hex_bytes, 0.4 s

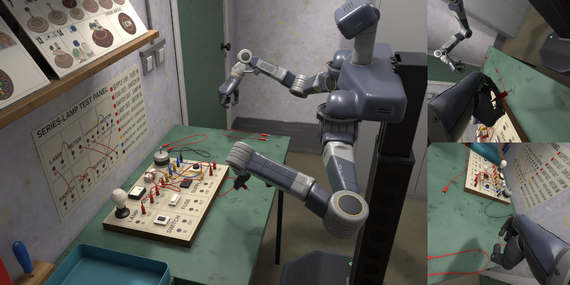R 42 713 1567, 0 100 0, -75 1 -66, 10, tips 18 29 107, 18 65 108, 6 44 75, -10 40 67, -22 39 60. L 49 733 989, -34 91 22, -54 0 -84, 0, tips 18 -36 105, 19 -56 107, 7 -45 62, -10 -43 56, -22 -42 51. Base. Camera 874, -2 50 87, 100 5 0

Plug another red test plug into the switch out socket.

7FE805802800800800E43800800800800800800800800800800800800800800800575B47A32828553840FFF800800800800800800800800800800800800800800800800800800
